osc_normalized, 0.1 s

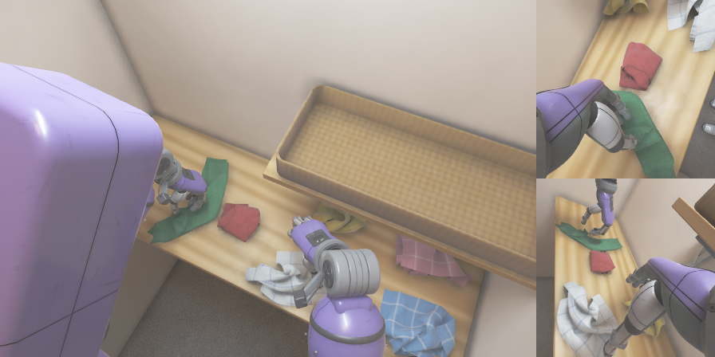R 380 -131 963, 0 0 -100, 65 76 0, 96, tips 15 -12 123, 21 106 124, 4 107 125, -13 107 122. L 397 197 868, -35 24 -91, -74 51 43, 28, tips 15 -26 125, 21 -68 126, 4 -68 125, -12 -69 122. Base. Camera 132 -212 1748, 42 26 -87, 44 -90 -5

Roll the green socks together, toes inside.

[0.000, 0.000, 0.000, 0.000, 0.000, 0.000, -1.00, 0.000, 0.000, 0.000, 0.000, 0.000, 0.000, 0.000, 0.000, 0.000, 0.000, 0.000, 0.000, -0.016, 0.011, 0.003, -0.052, -0.071, 0.000, 0.34, 0.000, 0.000, 0.000, 0.000, -0.011, 0.000, 0.000, -0.007, 0.000, 0.000, 0.000, 0.000, 0.000, 0.000, 0.000]
